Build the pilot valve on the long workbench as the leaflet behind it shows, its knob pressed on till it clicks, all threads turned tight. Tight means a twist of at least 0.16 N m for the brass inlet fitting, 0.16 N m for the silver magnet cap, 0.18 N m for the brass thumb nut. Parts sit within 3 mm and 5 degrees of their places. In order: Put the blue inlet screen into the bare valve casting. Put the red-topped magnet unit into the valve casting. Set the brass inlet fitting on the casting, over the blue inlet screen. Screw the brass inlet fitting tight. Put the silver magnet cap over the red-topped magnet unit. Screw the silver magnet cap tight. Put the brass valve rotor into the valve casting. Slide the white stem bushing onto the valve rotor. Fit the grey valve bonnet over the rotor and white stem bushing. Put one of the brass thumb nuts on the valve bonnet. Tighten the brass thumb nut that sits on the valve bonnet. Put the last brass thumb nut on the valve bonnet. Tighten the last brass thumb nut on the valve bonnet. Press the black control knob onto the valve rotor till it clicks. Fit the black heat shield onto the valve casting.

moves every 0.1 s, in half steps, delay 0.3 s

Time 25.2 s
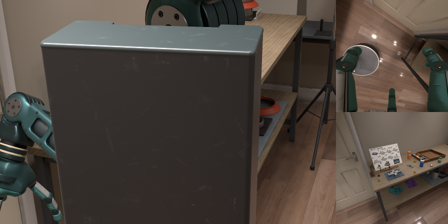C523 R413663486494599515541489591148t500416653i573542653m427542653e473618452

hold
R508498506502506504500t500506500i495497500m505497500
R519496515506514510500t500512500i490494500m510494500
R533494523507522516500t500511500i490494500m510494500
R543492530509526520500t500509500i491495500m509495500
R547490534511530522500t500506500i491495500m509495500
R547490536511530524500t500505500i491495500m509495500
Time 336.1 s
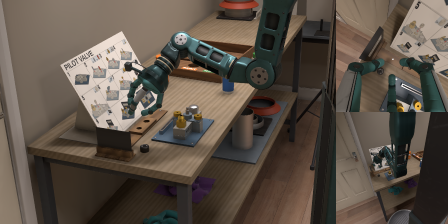C523 R469663630447584513537510592042t500471652i525515653m474515652e564629610

R500500498
hold
hold
hold
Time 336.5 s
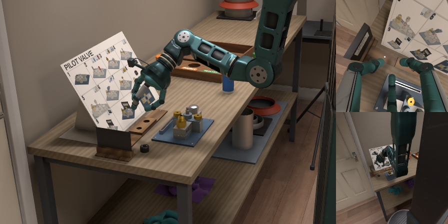C523 R471663638448584516543510590042t500471652i525515653m474515652e564629612

hold
R501506490500498500500
R504516478500494498500
R506528460500488498500
R508536449502484498500
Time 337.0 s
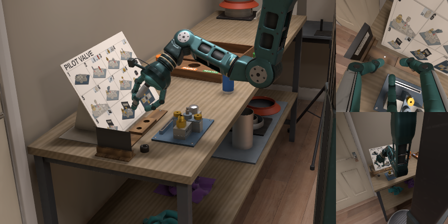C523 R471663637448584515542510590042t500471652i525515653m474515652e564629612

R509544437502482498500
R511550435502482496500
R507550453500486498500
R505546476
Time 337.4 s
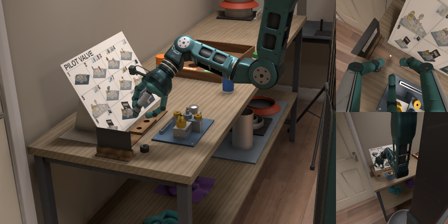C523 R472668630448584512536509593042t500471652i525515653m474515652e566629610

R501536494
R500524500
R500512500
hold
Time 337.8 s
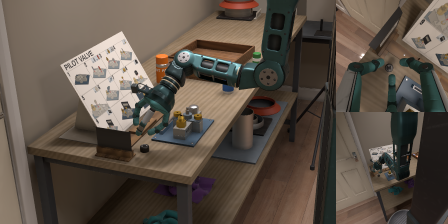C523 R473678620448585508527507596042t500471652i525515653m474515652e569629608

hold
R500504502497500488500
R498510504497500473500
R496512504496498463500
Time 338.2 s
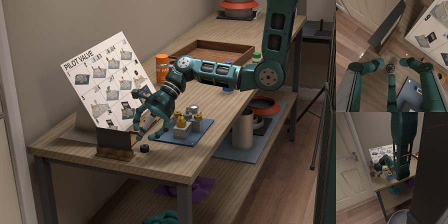C523 R473681620448585508527507596042t500471652i525515653m474515652e569629608

R496514504494500461500
R496514504493500459500
R498518504493500459500
R498524504494500461500
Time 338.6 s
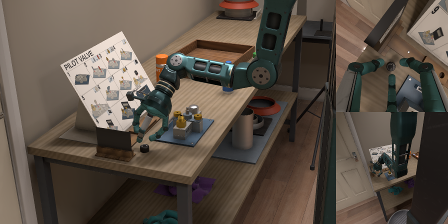C523 R473683621461592506527505596042t500471652i525515653m474515652e562629611

R498532504496500465500t500502500i497498500m502499500
R498536502497500475500t500504500i495497500m504498500
R500534500
R502522500498500496500t500504500i495497500m504498500
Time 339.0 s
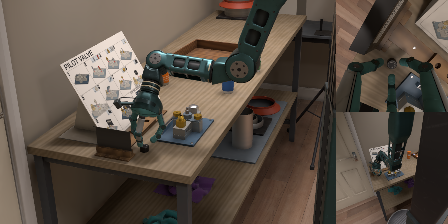C523 R474687621489599502529502596042t500471652i525515653m474515652e547625616

R502508500500498500500t500504501i495497500m504498500
R500500500500500500500t500504500i495497500m504498500
Rt500505500i495497500m504498500
Rt500505500i499499500m502499500
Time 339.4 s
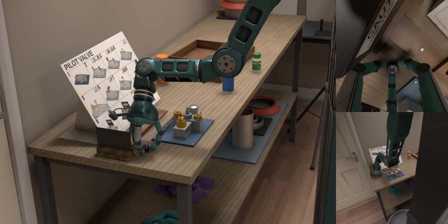C523 R474693622500600500529500596033t500475652i521512653m478513652e540622618

Rt500511495i486492492m514492493
Rt500522488i472484481m528484481
Rt500530481i463479469m538478470
Ri465480471
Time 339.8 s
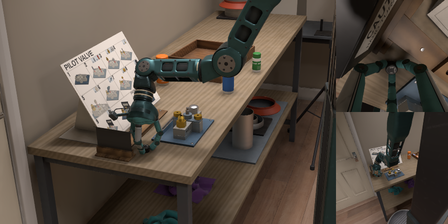C523 R474693622500600500529500596026t500479653i517510653m480511653e540622618

Ri466481473m537479471
Rt500528483i467481473
hold
hold
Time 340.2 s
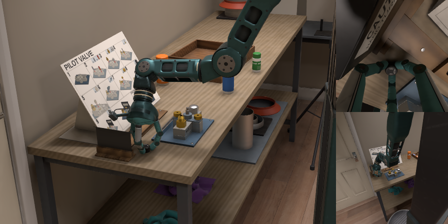C523 R474693621500600500529500596021t500481651i514508651m481511652e540622618

R500498502
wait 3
R500484500
R500464500i467482474
R506444505500502500500i467482474m537478470
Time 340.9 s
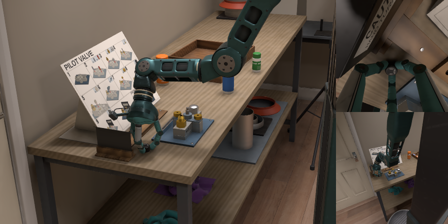C523 R474693622500600500529500596021t500481651i514508651m481511652e540622618

R513430511500508500500i467482474
R522412521500516502500i467482474
R531402528500522502500i466482474
R538406536500528502500i466483474
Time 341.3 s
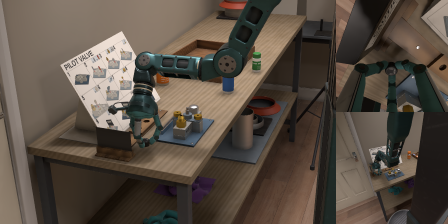C523 R474687622500600500529500596021t500481651i514508651m481511652e541622618

R542420543500534500500i466483474
R545446547500538500500i466483474
R545470551500540500500i466483474
R547488551500540500500i466483474
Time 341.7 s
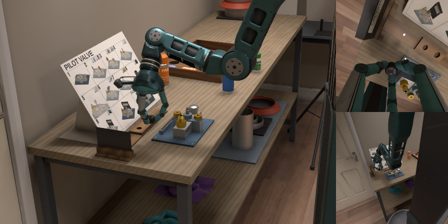C523 R480668627498600500542501591021t500481651i514508651m481511652e547625618

R547494551500542500500i466483474
R549500550500542498500i466483474
R549504548500542498500i466483474
R551510546500540498500t499528483i466483474
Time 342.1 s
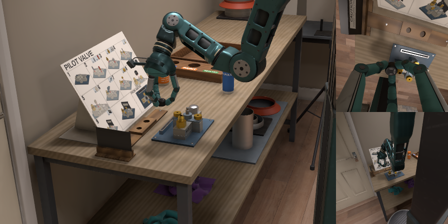C523 R489660638497600500565501576021t500481651i514508651m481511652e554627618

R554514542500540498500t499528483i466484475
R554520540498540498500t499528483i466484475
R550526536500538498500t499528483i466484475
R534532524500524498500t499528483i466484475
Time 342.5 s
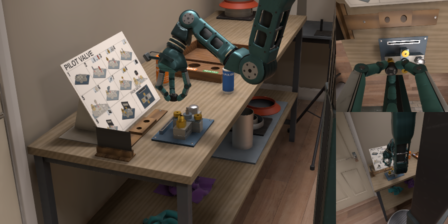C523 R499661647498600500585501553021t500481651i514508651m481511652e561628617

R515534510500510498500t499528483i466484475
R502524502t499528483i466484475
Rt499528483i466484475
R500504500t499528483i466484475
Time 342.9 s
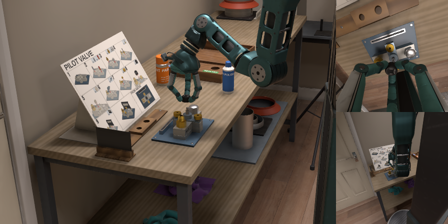C523 R509666654499600500595501531021t500481651i514508651m481511652e568629613

Rt499528483i466484475m537478469
Rt499528483i466484475m537478469
Rt499528483i466485475m537478469
Rt499528483i466485475m537478470
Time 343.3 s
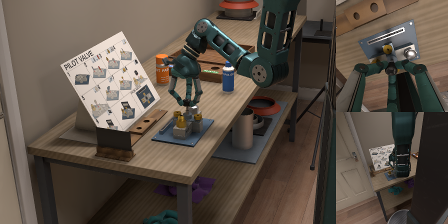C523 R509669655500600500595500530021t500481651i514508651m481511652e568629613

Rt499528483i466485475m537478470
R498502500t499531479i463482470m541476463
R500506500t499533477i460481466m543475459
R500510502t499534476i460481465m543474458
R502514502t499534476i460481465
R500516502t499533477i460481465
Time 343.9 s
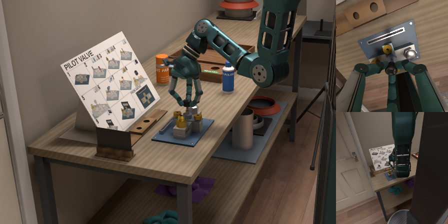C523 R509669655500600500595500530021t500481651i514508651m481511652e568629613

R500516500t499533477i460481465m543475459
R500516500t499533477i460481466
R500516498t499533477i460481466m543474458
R500516498t499533477i460481466m543475459
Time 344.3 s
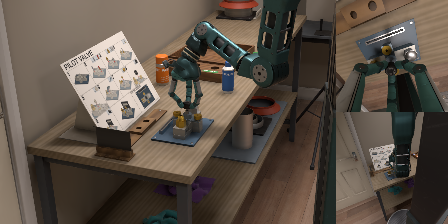C523 R509672655500600500595500530021t500482651i514508651m481511652e569629612

R502520498t499533477i460481466
R500526498t499533478i460481466
R500532498t500534477i460477462m542476462
R502534498
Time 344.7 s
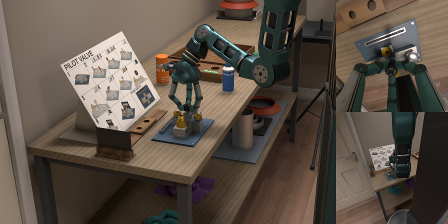C523 R509674655499600500595501530021t500482651i514508651m481511651e569629612

R502534498
hold
hold
R502524498
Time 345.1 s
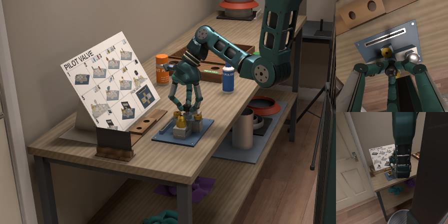C523 R509675655499600500595501530020t500482650i514508650m481511650e569629612

R502516496
R502508498
R502502498
R502498498
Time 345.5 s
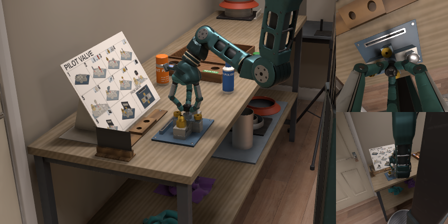C523 R509675655499600500595501530020t500482650i513508650m481511650e569629612

R502498498
R502498498
hold
hold
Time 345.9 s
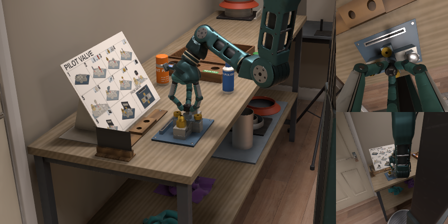C523 R509674655500600500595500530020t500482650i513508650m481511651e569629612

R500500498
Rt500526484i468482474m535480475
Rt500510496i488493494m513492494
Rt500499500i500500501m500500501
R500502498t500499500i501500500m499500500
Rt500499499i501500499m499501499
Rt500499499i501500499m499501499
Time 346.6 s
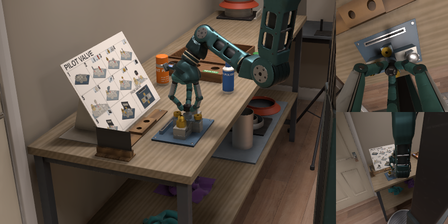C523 R509674655500600500595500530021t500481651i514508650m481511651e569629612

hold
Rt500499500
R500498500
R500484500m501500500
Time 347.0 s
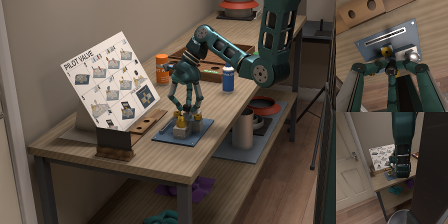C523 R509674655500600500595500530027t500478651i517510651m479512651e569629612

R496468498t500497500i503502499m499501500
R477462485501490506500t500493501i509505500m496503501
R455466469502480514500i510506501m495503501
R438474457504472519500t500495501
R429480450504468523500t500497501i503502501
